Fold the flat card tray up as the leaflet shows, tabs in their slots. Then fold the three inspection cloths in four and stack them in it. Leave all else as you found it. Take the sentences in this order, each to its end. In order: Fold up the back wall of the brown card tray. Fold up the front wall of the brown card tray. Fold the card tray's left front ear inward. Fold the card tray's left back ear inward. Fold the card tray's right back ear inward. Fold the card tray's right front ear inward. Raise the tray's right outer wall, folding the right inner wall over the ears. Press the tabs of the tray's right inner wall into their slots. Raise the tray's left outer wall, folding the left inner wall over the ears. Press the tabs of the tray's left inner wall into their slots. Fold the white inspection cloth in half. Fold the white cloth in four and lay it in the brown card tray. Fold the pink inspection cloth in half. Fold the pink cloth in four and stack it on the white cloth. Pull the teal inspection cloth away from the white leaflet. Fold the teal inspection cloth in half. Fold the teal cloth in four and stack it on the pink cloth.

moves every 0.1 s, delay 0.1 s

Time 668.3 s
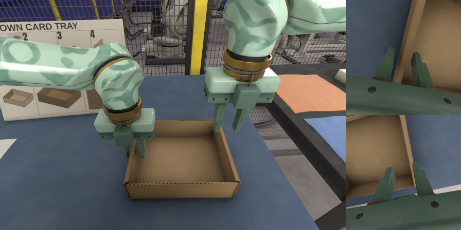C540 R528565311500600500600500502031e594504282 L477586311500600500600500502029e412515284 E497540

L500480500
L500490500
L500496500
hold
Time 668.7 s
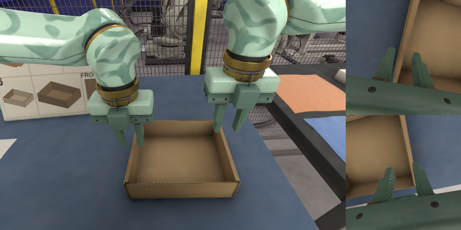C540 R528565311500600500600500502031e594504282 L477577311500600500600500502029e412510282 E497540

hold
hold
L501501499500500500492
L501502499
L500505499
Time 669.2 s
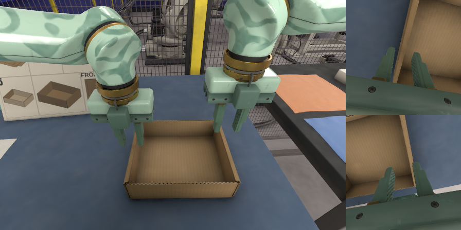C540 R528565311500600500600500502031e594504282 L477577311500600500600500502028e412510282 E497540

L499507499500500500492
L500508499
L500507499500500500495
L500506500
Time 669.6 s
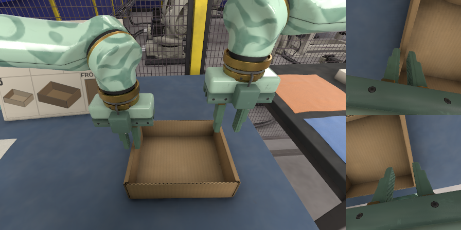C540 R528565311500600500600500502031e594504282 L477579311500600500600500502013e412512282 E497540

L500505500500500500497
L500506500
L499508500
hold
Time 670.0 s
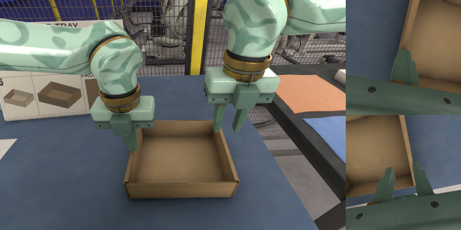C540 R528565311500600500600500502031e594504282 L477581311500600500600500502000e412513283 E497540

hold
hold
R504499498501493501500 L499498499
R508499495502486501500e507501496 L498489499e500490495
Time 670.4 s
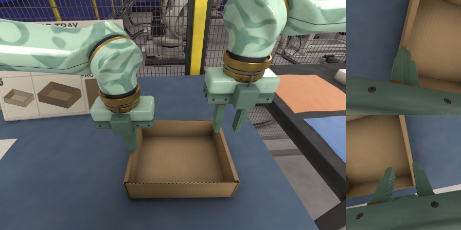C540 R528565311500600500600500502031e594504283 L477581311500600500600500502000e412513283 E497540

R510498493502484501500e513498491 L498480499
R510498492502484502500e513499491 L497478498501501500500
R510499494501484501500 L492485496501508499500
R510499495501484501500 L487493493501514499500
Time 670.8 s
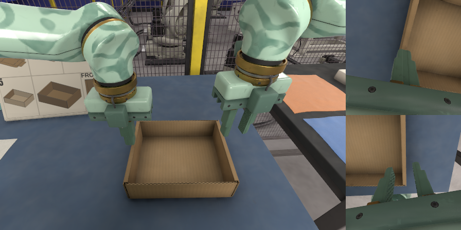C540 R532565309498600502597502525031e600505279 L476574311500600500600500501000e411508281 E497540

R509498494501484501500 L484496490501517499500
R510498493501484501500 L484495489502518499500
R510499493501484501500 L484496489502518499500
R510499493502484502500 L484496490501518499500
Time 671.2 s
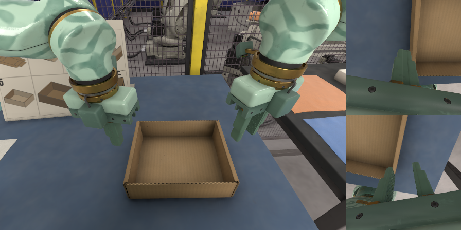C540 R537565307495600503588503548031e605506276 L470572307502600502597498477000e403508276 E497540

R510499493502484502500 L484496490501518499500
R510499493501485501500 L484496489501518499500
R509499493501485501500 L484496490501518499500
R509498494501484501500 L484496490502518498500
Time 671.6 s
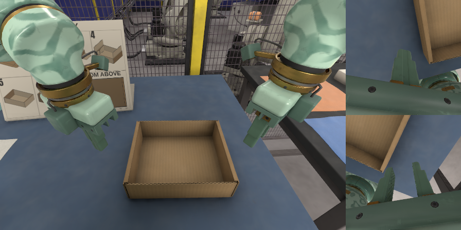C540 R541565304492600504574504568031e611508272 L462570303505600504587497451000e395508270 E497540

R510498494501484501500 L484496489502518498500
R510499493501484501500 L484496489501518499500
R510499493501484501500 L484496490501518499500
R510499493501484501500 L484496490502518499500
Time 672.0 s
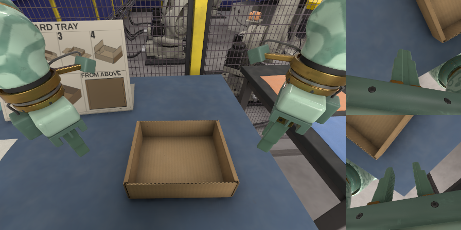C540 R546564301489599503554504584031e617510268 L455569298509599504570496429000e386510263 E497540

R510499493502485501500 L484496489502517499500
R510499493502485501500 L484496490501517499500
R510499493501484501500 L484496490501518499500
R510499494501484501500e510510492 L484496489501518499500
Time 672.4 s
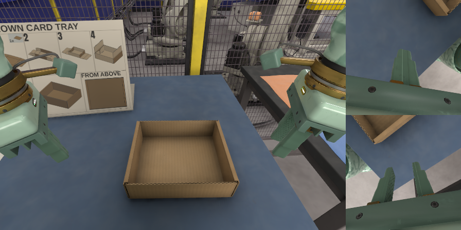C540 R550564298486599503533502594031e621513263 L448567294513599504548497412000e379513255 E497540

R510499493501484501500 L484496489502518499500
R510499493501484501500 L485496489502518499500
R509498493501484501500 L485496489501518499500
R509499493501485501500 L485496490501517499500
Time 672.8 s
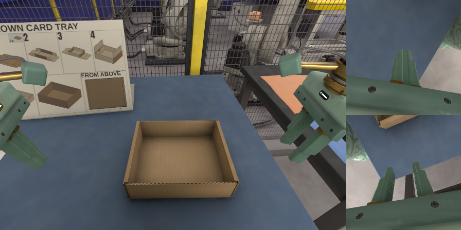C540 R555564296484599500508501600031e625517259 L441566289516599503522499402000e373516247 E497540

R506499496501491501500 L491497494501510500500e494509493
L497499497500503500500e499504499
R500500500 Le500501500
L500500500500500500500
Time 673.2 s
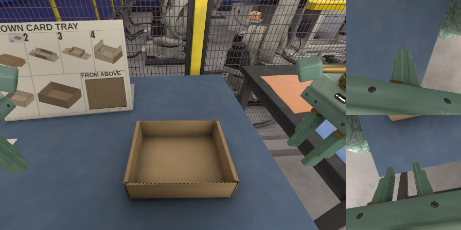C540 R557563294483598499494500600031e627518256 L437564286517598501506500400000e370519243 E497540

hold
hold
hold
B500502500
B500506500
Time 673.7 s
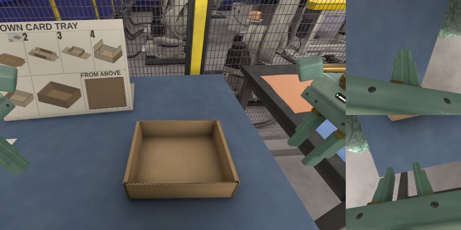C540 R557563294483598499494500600031e627518256 L437564286517598501506500400000e370519243 E497540

B500513500
B500521500
B500528500
B500534500
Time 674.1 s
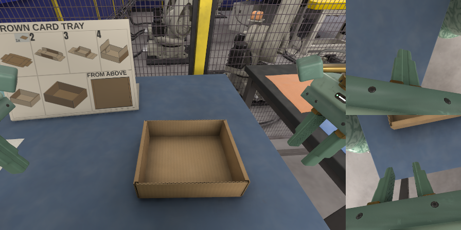C540 R557563294483598499494500600031e629518256 L437564286517598501506500400000e372519243 E497540

B500540500
B500545500
B500550501
B500555501
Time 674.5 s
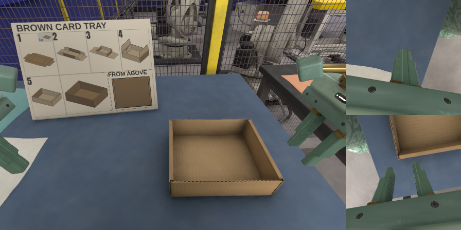C540 R557563294483598499494500600031e630518256 L437564286517598501506500400000e373519243 E497540

B500559500
B500562500
B500564500
B500566500
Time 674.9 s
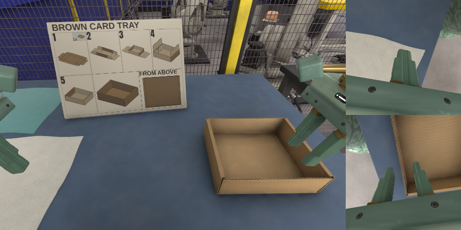C540 R557563294483598499494500600031e631518256 L437564286517598501506500400000e374519243 E497540

B499567500
B499567501
B500566501
L500499500 B500565500
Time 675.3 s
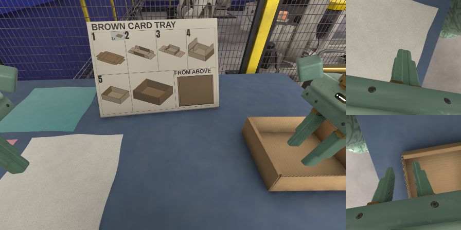C540 R557563294483598499494500600031e631518257 L437564286517598501506500400000e374519243 E497540

B500563500
B500560500
B500556500
B500551500
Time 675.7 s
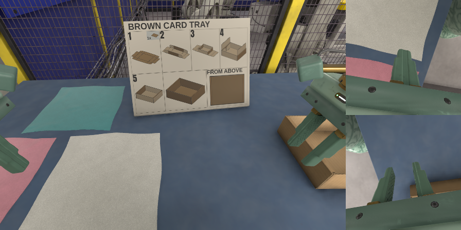C540 R557563294483599499494500600031e631518257 L437564287518598501506500400000e374519243 E497540

B500546501
B500542501
B500536500
B500529500
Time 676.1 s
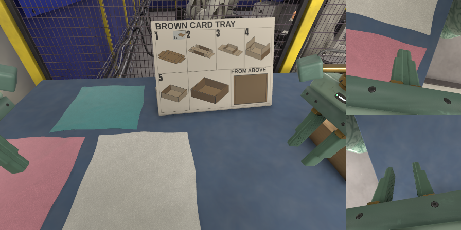C540 R557563294483599499494500600031e630518256 L437564287518598501506500400000e373519243 E497540

B500522500
B500516500
B500509500
hold
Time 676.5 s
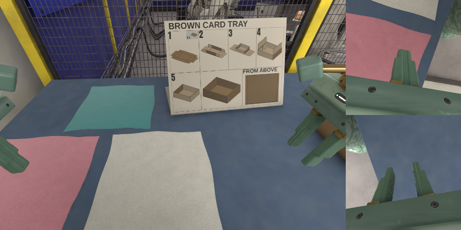C540 R557563294483599499494500600031e628518256 L437564287518598501506500400000e371519243 E497540

hold
hold
hold
hold
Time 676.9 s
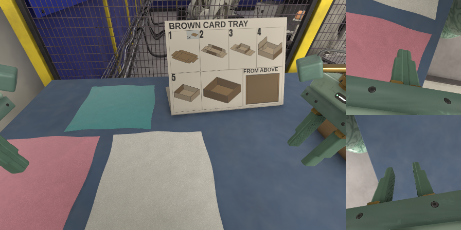C540 R557563294483598499494500600031e627518256 L437564287517598501506500400000e370519243 E497540

hold
E501501
E515504
E538510
E557515
E557516
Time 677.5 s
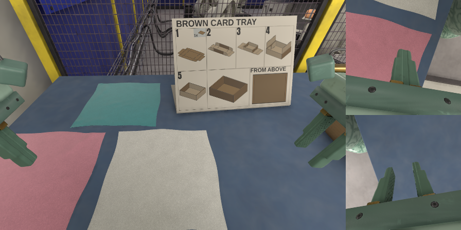C541 R561563290483598500500500600031e629518249 L441564290517598500500500400000e372519251 E500541

E539511
hold
hold
hold
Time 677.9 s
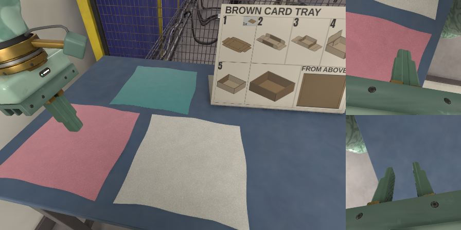C544 R572561278483598504519500598031e631517224 L454562301517598497481500402000e379517276 E512544

hold
hold
hold
R488508508500500499515 L511507503500500501540
R475516517499500497500 L523515508501500503540
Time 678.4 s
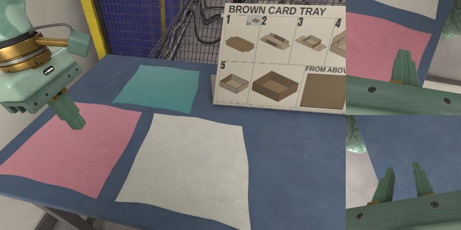C544 R572562278483599504520500598032e631517223 L456563302517598497480500402000e379517277 E512544

R471520521499500497500 L527519510501500503540
R471519520500500497500 L527519509501500503500
R471518519500500497500 L527517508501500503500
R471519520500500497500 L527518509501500503500
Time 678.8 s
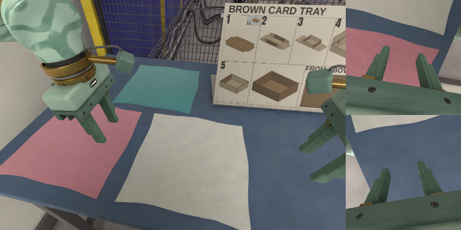C544 R559570287489599502520500598046e624513239 L467571306511599497480500402046e390515287 E512544

R471520521500500498500e475498536 L527518510501500503500
R471519520500500498500 L527518509501500502500
R472519520500501497500 L527518509501500502500
R473519519500501497500 L526518508501500502500e533501516
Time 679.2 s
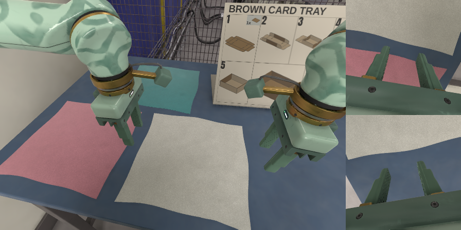C544 R547578296493600501520500598046e613512255 L479579310507600498480500402046e403514297 E512544

R483519511 L516518505501500502500
R494519503 L505518502
R499519500 L500519500
R500519499 L499518499
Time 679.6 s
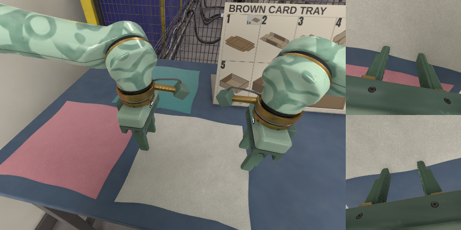C544 R541587300495600501521500598046e605515265 L485587312504600499480500402046e412516302 E512544

R500514499 L500515499
R500508499 L500511499
R500505500 L500508499
R500504500 L500505500
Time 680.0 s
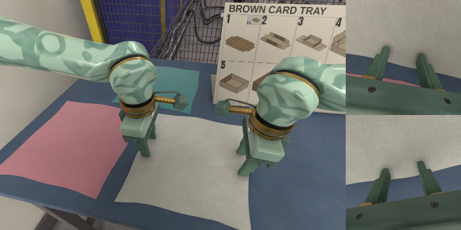C544 R541593300495600501521500598046e605519266 L485593312505600499480500402046e413520303 E512544

R500502499
hold
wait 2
R500502500 L500501499
R500503500 L500502499
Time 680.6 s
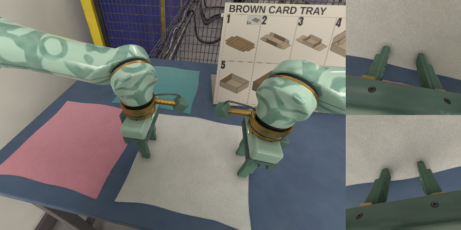C544 R541593300495600501521500598046e605520266 L485594312505600499480500402046e413520303 E512544

hold
hold
R500503499500499500497 L500503500500501500497
hold
hold
